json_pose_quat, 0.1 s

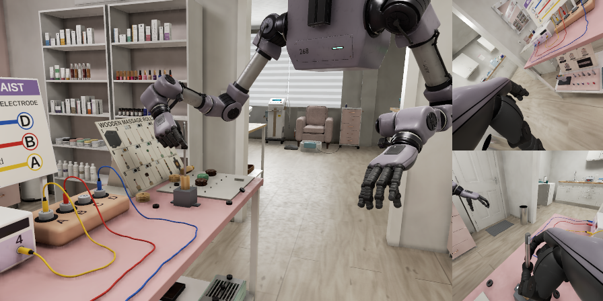R 421 -271 954, -44 34 -83, 66 75 -5, 8, tips 16 29 108, 22 58 110, 5 45 63, -12 43 56, -28 41 51. L 292 316 897, 20 14 -97, -97 19 -17, 96, tips 15 12 123, 26 -105 124, 5 -106 125, -16 -106 122, -40 -102 103. Base. Camera 1018 603 1141, -65 -74 -18, -75 66 1
{"right": {"position": [0.421, -0.271, 0.954], "rotation": [0.279, -0.346, -0.892, -0.080], "gripper": 0.008, "thumb": [0.016, 0.029, 0.108], "index": [0.022, 0.058, 0.110], "middle": [0.005, 0.045, 0.063], "ring": [-0.012, 0.043, 0.056], "little": [-0.028, 0.041, 0.051]}, "left": {"position": [0.292, 0.316, 0.897], "rotation": [0.125, -0.635, 0.763, -0.010], "gripper": 0.096, "thumb": [0.015, 0.012, 0.123], "index": [0.026, -0.105, 0.124], "middle": [0.005, -0.106, 0.125], "ring": [-0.016, -0.106, 0.122], "little": [-0.040, -0.102, 0.103]}, "base": [0.000, 0.000, 0.000]}

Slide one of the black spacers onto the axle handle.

{"right": {"position": [0.421, -0.271, 0.907], "rotation": [0.277, -0.347, -0.893, -0.079], "gripper": 0.000, "thumb": [0.016, 0.035, 0.106], "index": [0.022, 0.052, 0.106]}}
